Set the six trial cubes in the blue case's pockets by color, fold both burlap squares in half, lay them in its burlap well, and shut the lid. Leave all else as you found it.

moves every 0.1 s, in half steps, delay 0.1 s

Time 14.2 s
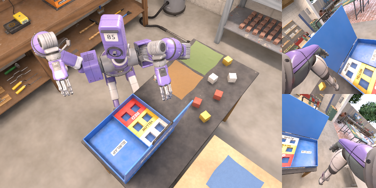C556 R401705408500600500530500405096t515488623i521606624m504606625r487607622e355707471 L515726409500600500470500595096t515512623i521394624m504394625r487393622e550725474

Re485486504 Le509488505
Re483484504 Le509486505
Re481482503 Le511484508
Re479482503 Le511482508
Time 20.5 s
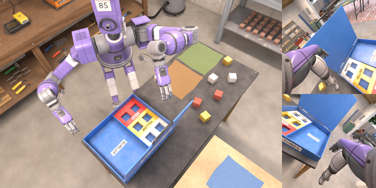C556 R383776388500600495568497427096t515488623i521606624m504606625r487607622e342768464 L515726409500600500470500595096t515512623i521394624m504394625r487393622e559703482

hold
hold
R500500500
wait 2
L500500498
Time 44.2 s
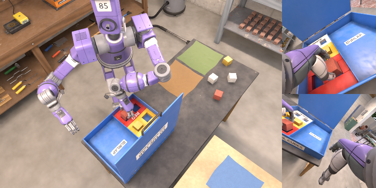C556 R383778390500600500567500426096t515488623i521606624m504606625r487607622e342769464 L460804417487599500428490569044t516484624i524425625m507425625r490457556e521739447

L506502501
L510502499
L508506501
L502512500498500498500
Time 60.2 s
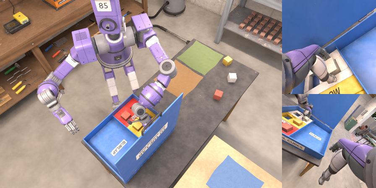C556 R383778390500600500567500426096t515488623i521606624m504606625r487607622e343769464 L500811380500600500427499568064t515493625i524414626m506414626r490458561e529736450

Lr500501504
hold
hold
L500476500r500500501e502480498
L500446500e510464501
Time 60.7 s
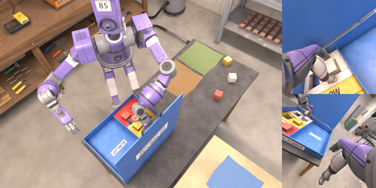C556 R383778390500600500567500426096t515488623i521606624m504606625r487607622e343769464 L500811380500600500427499568064t515493624i524414626m506414626r490460565e529736450

L502416500e516450504
L509410507t500501500i500499500m500499500e521448509
L539434524500496500500e543458525
L574468543500494500500e567474542
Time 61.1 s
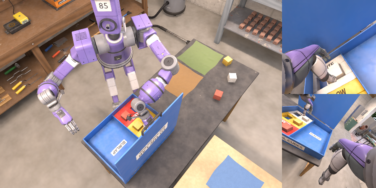C556 R383778390500600500567500426096t515488623i521606624m504606625r487607622e343769464 L500799380500600500427500568064t515493624i524414626m506414626r490460566e532727451

L593490556502494500500e579486556
L597490557502494500500e576488562
L603490554500492500500m499493499e575490570
L607492552500492500500m499490499e570488575
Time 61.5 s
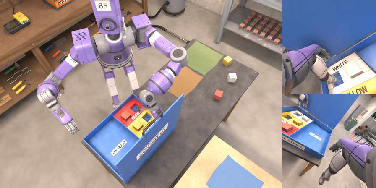C556 R382778390500600500567500426096t515488623i521606624m504606625r487607622e342769464 L515792391500600500425500566062t515494624i524413626m507420626r490460566e546723461

L609494553502492502500m498489499
L613494553502490502500m498486499
L620496550504488503500m498482499
L603496552503492505500i500495500m500497500e546496584
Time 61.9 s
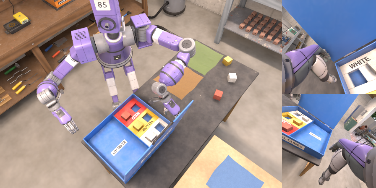C556 R382778390500600500567500426096t515488623i521606624m504606625r487607622e343769464 L535789402501600499422502563064t515494624i524418626m506413625r490460566e560721477

L595490557502494502500m500504501e540494585
L590490558502494500500e532500582
L593490556502494500500m500503500e526502581
L595492557500494500500
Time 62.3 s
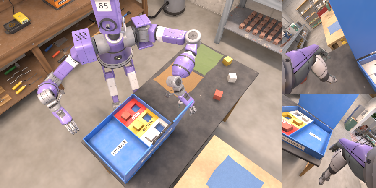C556 R383778390500600500567500426096t515488623i521606624m504606625r487607622e343769464 L556788413499600500419499559067t515494624i524413626m506411626r490460566e568721494

L591492556500494500500
L589490554500494500500
L574492545500494498500
L556496533
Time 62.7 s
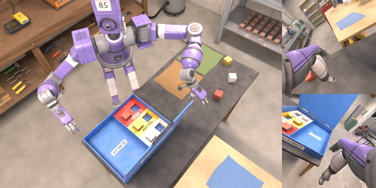C556 R383778390500600500567500426096t515488623i521606624m504606625r487607622e343769464 L575786424499600500417499555067t515494624i524413626m506412625r490460566e572723511

L530498517
hold
L500500500
L498500500500498500500
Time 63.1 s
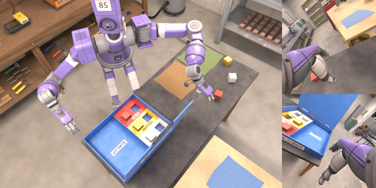C556 R383778390500600500567500426096t515488623i521606624m504606625r487607622e343769464 L583786429500600500416500554067t515494624i524413626m506412625r490460566e573724516

hold
hold
L500500500
B497505499
B492513498
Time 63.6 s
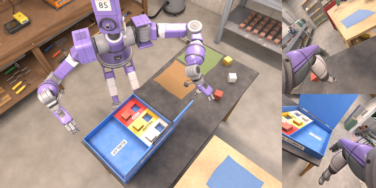C556 R383778390500600500567500426096t515488623i521606624m504606625r487607622e343769464 L583786429500600500415500553067t515494624i524413626m506412625r490460566e573724516

B488522497
B485527497
B485527497
B488521498
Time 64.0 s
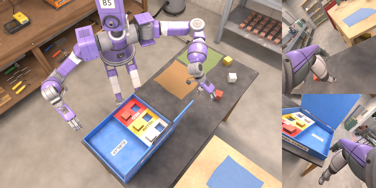C556 R388778397500600500567500425096t515488623i521606624m504606625r487607622e348769471 L588785434500600500416500554067t515494624i524413626m506412625r490460566e579724522

B493512499
hold
hold
hold
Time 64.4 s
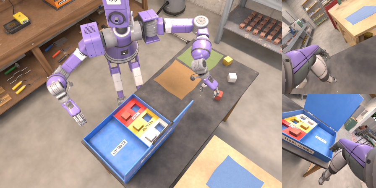C556 R392778402500600500566500425096t515488623i521606624m504606625r487607622e353769477 L593786439499600500416499554067t515494624i524413626m506412625r490460566e584724526

hold
hold
hold
hold
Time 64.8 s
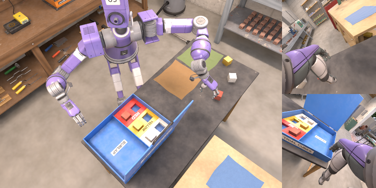C556 R392778402500600500566500425096t515488623i521606624m504606625r487607622e353769476 L592786438500600500416499554067t515494624i524413626m506412625r490460566e583724526

L517506511
L537514522500498500500
L559524535500496500500
L571528541500496500500
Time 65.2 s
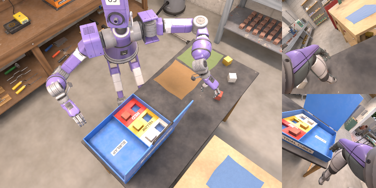C556 R392778402500600500566500425096t515488623i521606624m504606625r487607622e353769476 L596787441500600500416499554067t515494624i524413626m506412625r490460566e583724528

L580532546500494500500
L580530546
L574530543500496498500
L561530537500496498500
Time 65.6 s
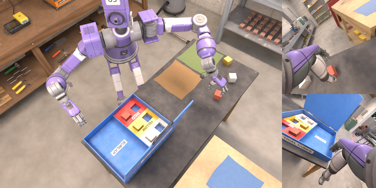C556 R392778402500600500566500425096t515488623i521606624m504606625r487607622e353769476 L611793449499600500414499551067t515494624i524413626m506412625r490460566e583727536

L537536524
L513536508
L502524500
hold
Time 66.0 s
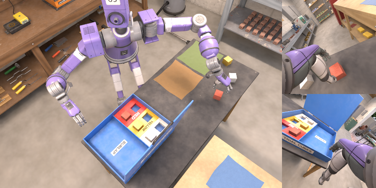C556 R392778402500600500566500425096t515488623i521606624m504606625r487607622e353769476 L620800455500600501413500549067t515494624i524413626m506412625r490460566e583728537

hold
hold
hold
L500514500
L498528500500498500500
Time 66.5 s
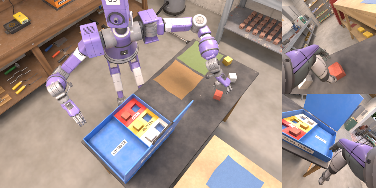C556 R392778402500600500566500425096t515488623i521606624m504606625r487607622e353769476 L620801454500600501413500549067t515494624i524413626m506412625r490460566e583728537

L498540500
L500542500
L500538500e500500484
L500530500
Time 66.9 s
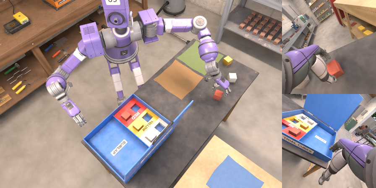C556 R392778402500600500566500425096t515488623i521606624m504606625r487607622e353769476 L620808454500600501413500549067t515494624i524413626m506412625r490460566e583730534

L500518498
L498510500
hold
Lt500498500i500501500m500503500
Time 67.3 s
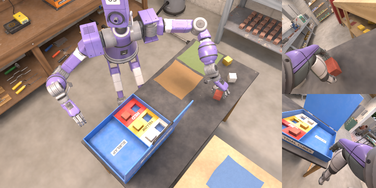C556 R392778402500600500566500425096t515488623i521606624m504606625r487607622e353768477 L620813454500600501413500549067t515494624i524413626m506412625r490460566e583730532

Lt500492500i500507500m500508500
Lt500488500i500510500m500512500
Lt500489500i500510500m500512500
Lt500491500i500505500m500505500
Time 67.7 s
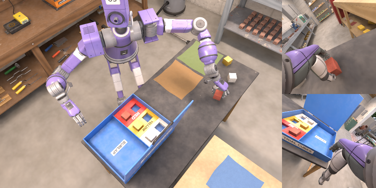C556 R392778402500600500566500425096t515488623i521606624m504606625r487607622e353768477 L620813454500600501413500549050t515485625i524420626m506422625r490460566e583730532

Lt500501500i500501500m500501500
Lt501486498i499508499m500507498r500500499
Lt502471492i498516496m500515495r500500497
Lt504460487i498521495m500521493
Lt503463487m499520493r500500497
Lt503462487i498521495m499521493r500500497
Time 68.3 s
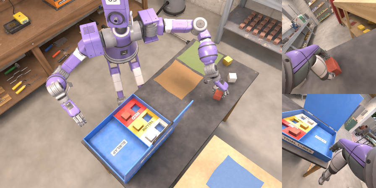C556 R392778402500600500566500425096t515488623i521606624m504606625r487607622e353768477 L620813454500600501413500549044t515482624i524423625m507423625r490459563e583730532

Lt503465489i498520496m499520494
Lt503468491i499518496m500518495r500500497
L500494500t502473493i499515497m500515496r500499497
L500472500t502476495i499514498m500513497
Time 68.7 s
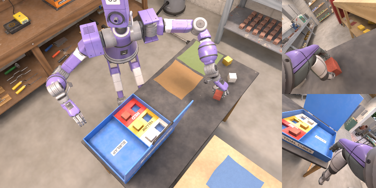C556 R392778402500600500566500425096t515488623i521606624m504606625r487607622e353768477 L620813454500600501413500549044t515483624i524424625m506424625r490459560e583730532

L500442500t501478495i499512498m499512497r500499497
L498412500t501480496i499511498
L492398499t501481496i499510498m499511497r500499498
L460416494t502480496i499511498
